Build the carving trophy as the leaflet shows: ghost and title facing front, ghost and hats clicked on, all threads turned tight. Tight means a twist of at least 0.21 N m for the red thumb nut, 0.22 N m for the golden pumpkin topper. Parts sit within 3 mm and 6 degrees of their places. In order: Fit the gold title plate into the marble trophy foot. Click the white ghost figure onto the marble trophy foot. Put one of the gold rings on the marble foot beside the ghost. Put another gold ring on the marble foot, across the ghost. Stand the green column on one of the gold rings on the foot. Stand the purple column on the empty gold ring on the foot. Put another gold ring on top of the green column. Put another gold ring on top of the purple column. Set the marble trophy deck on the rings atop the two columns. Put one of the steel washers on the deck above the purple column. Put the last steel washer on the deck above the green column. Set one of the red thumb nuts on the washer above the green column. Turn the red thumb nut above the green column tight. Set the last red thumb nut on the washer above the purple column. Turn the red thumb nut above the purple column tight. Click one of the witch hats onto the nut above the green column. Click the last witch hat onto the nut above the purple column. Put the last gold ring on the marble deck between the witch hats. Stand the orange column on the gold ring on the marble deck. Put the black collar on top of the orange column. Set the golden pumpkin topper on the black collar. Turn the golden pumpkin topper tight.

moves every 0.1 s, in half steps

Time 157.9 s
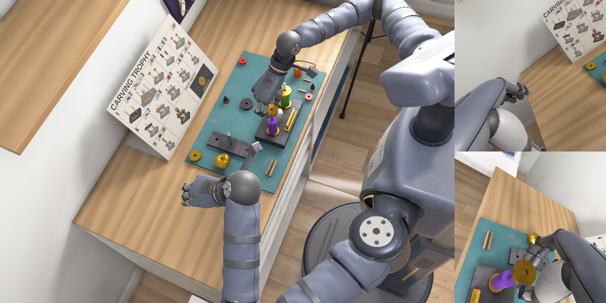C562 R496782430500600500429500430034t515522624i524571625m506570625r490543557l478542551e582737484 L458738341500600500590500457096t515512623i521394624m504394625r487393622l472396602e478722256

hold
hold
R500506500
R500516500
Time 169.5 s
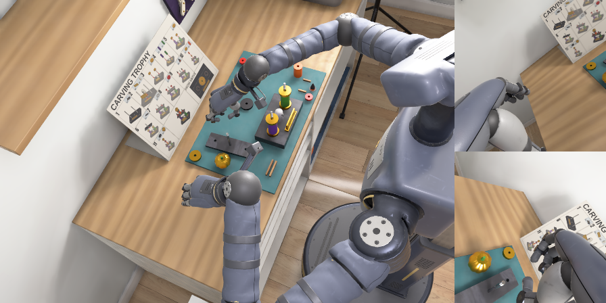C562 R458784424488599497404488475013t518527606i518567607m506543574r490540566l479540558e556747471 L458738341500600500590500457096t515512623i521394624m504394625r487393622l472396602e478722256

R496576498500516500500
R498572500500516500500
R500554500500514500500l500499501
R500530500
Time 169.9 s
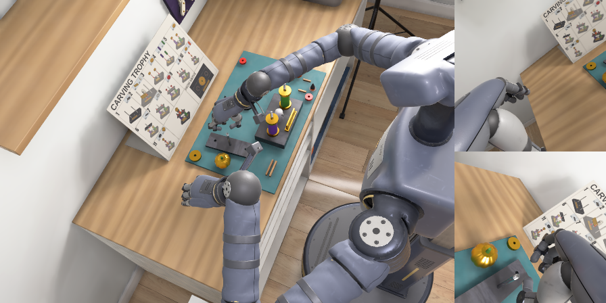C562 R458797424488599498402488485013t517527606i518567608m506543574r490540566l479539559e558755468 L458738341500600500590500457096t515512623i521394624m504394625r487393622l472396602e478722256

hold
hold
R500502500
R500522500500502500500
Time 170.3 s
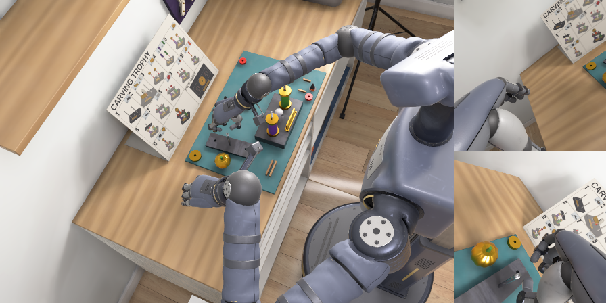C562 R458799424488599498402488485013t517527606i518567608m506543574r490540566l479539560e558756467 L458738341500600500590500457096t515512623i521394624m504394625r487393622l472396602e478722256

R500542498
R500546498
R500538500t500504500i500496500
R502524500t500505500i500495500
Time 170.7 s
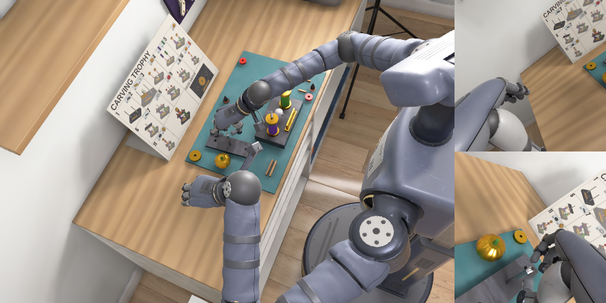C562 R458807423488599498402488486011t517528606i518565608m506543574r490540566l479539560e559759465 L458738341500600500590500457096t515512623i521394624m504394625r487393622l472396602e478722256

R502514500i500495500
R500506500i501495500
R500504500t500502500i501495500
Ri501495500
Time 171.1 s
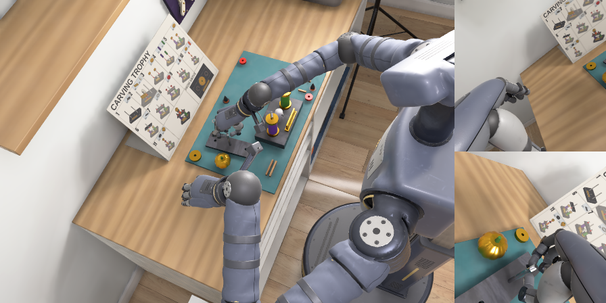C562 R458809423488599498402488486004t518532606i519559608m506543574r490540566l479539560e559760464 L458738341500600500590500457096t515512623i521394624m504394625r487393622l472396602e478722256

R500502500t500503500i500495500
Rt500503500i500495500
Rt500504500i500500499
hold
Rt500499500i500498499
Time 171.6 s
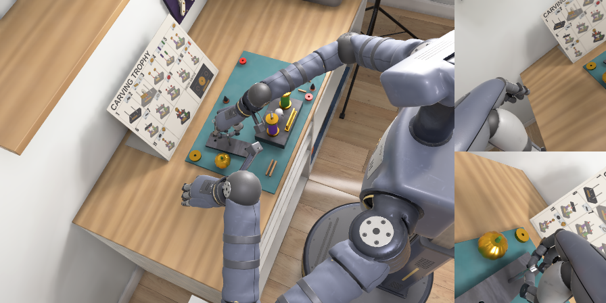C562 R458809423488599498402488486000t518536606i519557608m506543574r490540566l479539560e559760464 L458738341500600500590500457096t515512623i521394624m504394625r487393622l472396602e478722256

Rt500502498i501493498m500500498r500500498l500501499
Rt501507496i502489495m500500497r500500497l501500497
Rt501511494i502488493m500500497
Rm500500497r500500497l501501497
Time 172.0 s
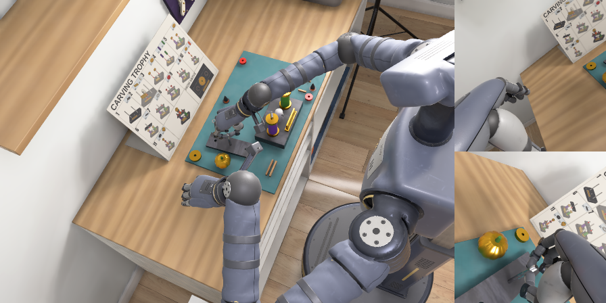C562 R458809423488599498402488486000t518536606i521554608m506543571r490540564l479539557e559760464 L458738341500600500590500457096t515512623i521394624m504394625r487393622l472396602e478722256

Rt501511494i501489493m500500497r500500497l501501497
R500496500m500500497r500500497
R500476500m500500497r500500497l500500498
R500448502t502511494m500500497r500500497l500500498e495476516
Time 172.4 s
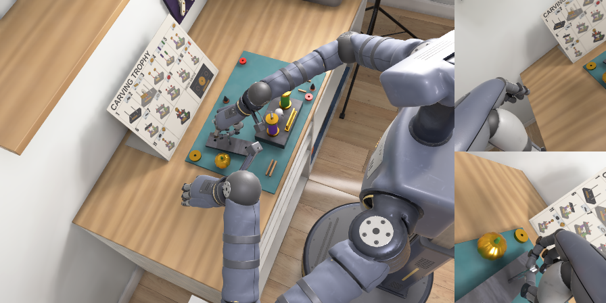C562 R458806423488599498402488486000t517536606i521554608m506543568r490540560l479540554e559760465 L458738341500600500590500457096t515512623i521394624m504394625r487393622l472396602e478722256

R500418500500500502500e490464521
R502402500500498502500i500489493m500500497r500501498l500501498
R502406498500490500500
R500424500500480500500
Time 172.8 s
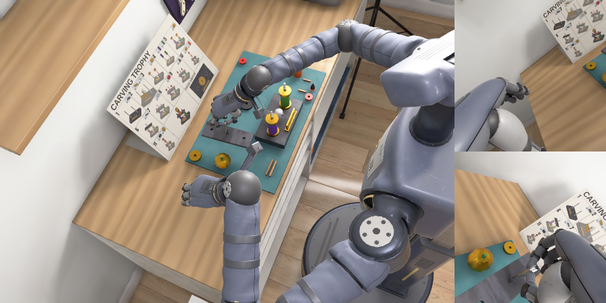C562 R458788423488599498403487481000t517536606i519554608m506543564r490541558l479541552e557752469 L458738341500600500590500457096t515512623i521394624m504394625r487393622l472396602e478722256

R500436500500470500500t503512494m500501498r500501499l500501499
R502438502500464500500
R508440505500464500500
R517442509500464500500m500501500r499501499
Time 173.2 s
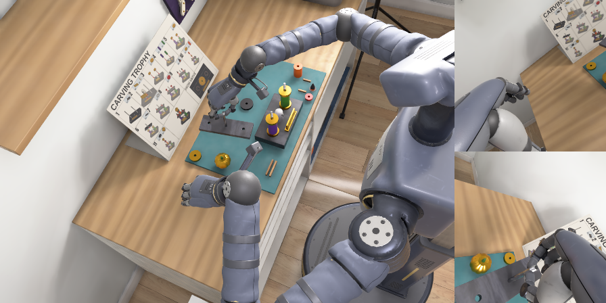C562 R459776424488599495410487457000t518536607i519554608m506544563r490541557l478542551e556744473 L458738341500600500590500457096t515512623i521394624m504394625r487393622l472396602e478722256

R527446512500464500500
R535452517500464500500
R543462517498464498500
R546468522498464498500
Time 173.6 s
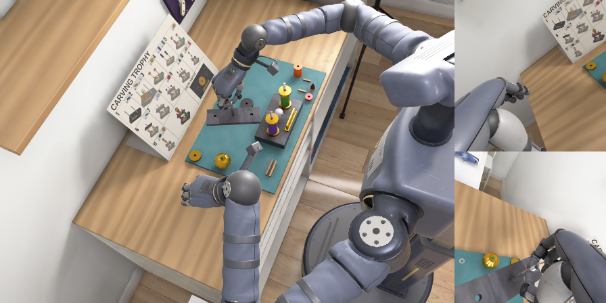C562 R467766427490599492425487435000t518536607i519554608m506545563r490542556l478542551e559739477 L458738341500600500590500457096t515512623i521394624m504394625r487393622l472396602e478722256

R550474522500464500500
R552478524500464500500
R554484524500464498500
R554486524500464498500
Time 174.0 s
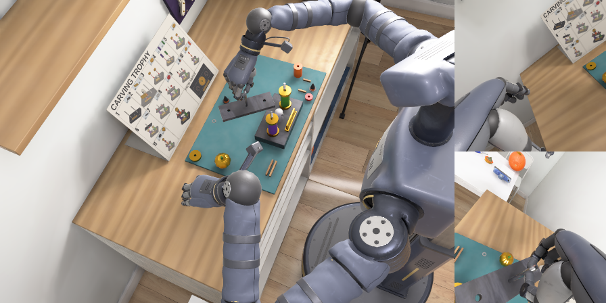C562 R478762432493599490445487418000t518536607i519554608m506545563r490542556l478542551e565737480 L458738341500600500590500457096t515512623i521394624m504394625r487393622l472396602e478722256

R552490524500464498500
R554492522500462498500
R554496524500462500500
R554500524500464500500
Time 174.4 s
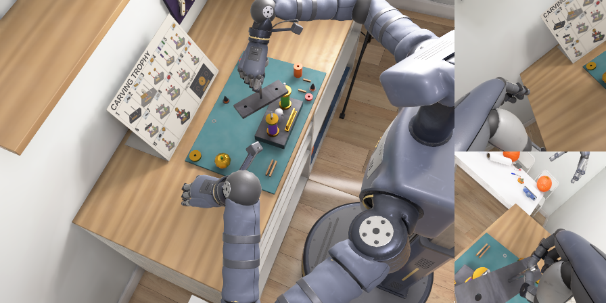C562 R489761437495599488469487406000t518536607i519554608m506545563r490542556l478542551e570737481 L458738341500600500590500457096t515512623i521394624m504394625r487393622l472396602e478722256

R552504522500464498500e517492507
R549506520500464498500
R541510519500464498500
R533514515500466498500
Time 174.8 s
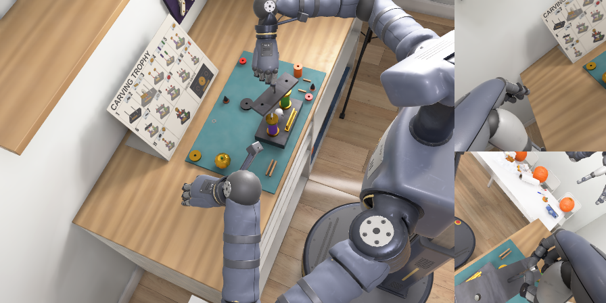C562 R499763442499599487495487401000t518536607i519554608m506545563r490542556l478542551e573736482 L458738341500600500590500457096t515512623i521394624m504394625r487393622l472396602e478722256

R519514508500470500500
R510512503500478500500
R504506500500488498500
hold
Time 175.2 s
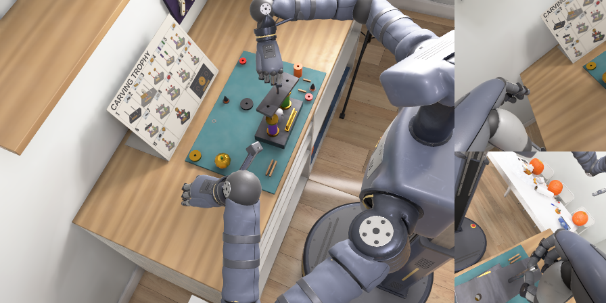C562 R501766443501599487509487401000t518536607i519554608m506545563r490542556l478542551e571737482 L458738341500600500590500457096t515512623i521394624m504394625r487393622l472396602e478722256

hold
R502496500500494500500
R502496500500486500500
R500498500500484500500
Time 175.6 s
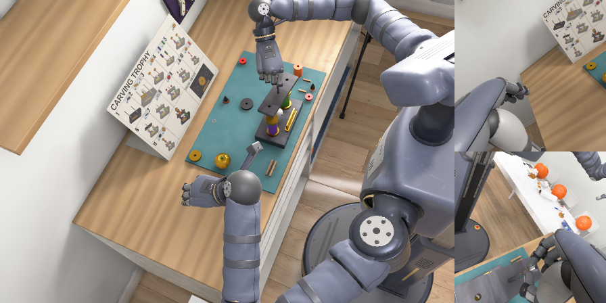C562 R502766443502599487515487402000t518536607i519554608m506545563r490542556l478542551e569737481 L458738341500600500590500457096t515512623i521394624m504394625r487393622l472396602e478722256

R500498500500484500500
R500498500500484500500
R500498500500486500500
R502504500502492500500
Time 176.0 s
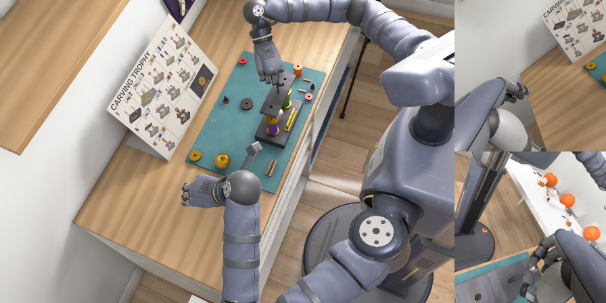C562 R502766443503599487525487404000t518536607i519554608m506545563r490542556l478542551e566737480 L458738341500600500590500457096t515512623i521394624m504394625r487393622l472396602e478722256

R502508500502496500500
R500506498
hold
R500498500
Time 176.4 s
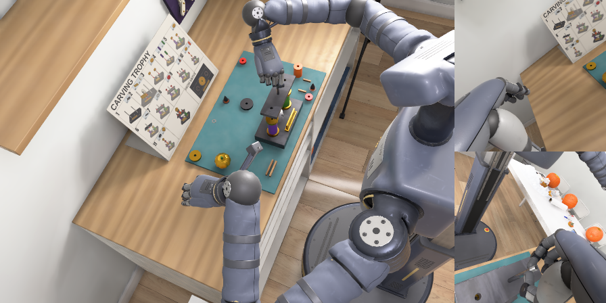C562 R502767443504599488526488404000t518536607i519554608m506545563r490542556l478542551e565738480 L458738341500600500590500457096t515512623i521394624m504394625r487393622l472396602e478722256

hold
R502498500
R502506498
R500514498
